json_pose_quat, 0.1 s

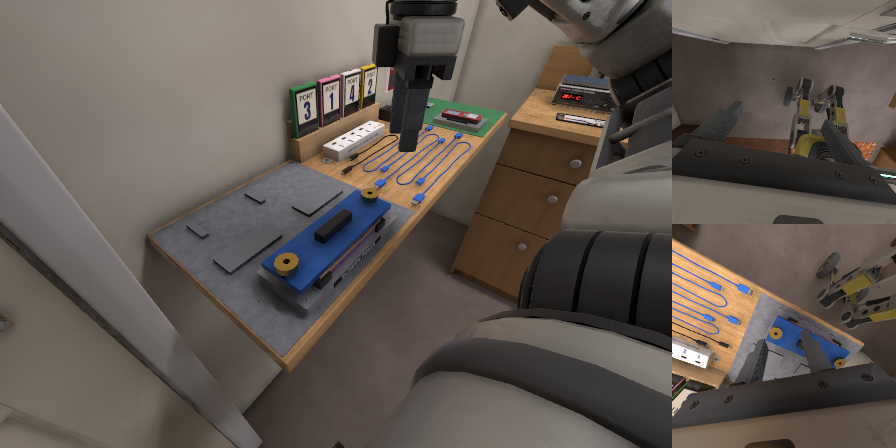R 301 -349 166, 0 0 -100, -78 63 0, 47. L 230 290 222, 0 0 -100, 0 -100 0, 110. Base. Head -42 41. Camera 103 -56 304, 56 -50 -65, -67 -75 0
{"right": {"position": [0.301, -0.349, 0.166], "rotation": [0.002, 0.429, -0.903, 0.000], "gripper": 0.047}, "left": {"position": [0.230, 0.290, 0.222], "rotation": [0.000, -1.000, 0.000, 0.000], "gripper": 0.110}, "base": [0.000, 0.000, 0.000], "head": [-0.729, 0.712]}

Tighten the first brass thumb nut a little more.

{"done": true}
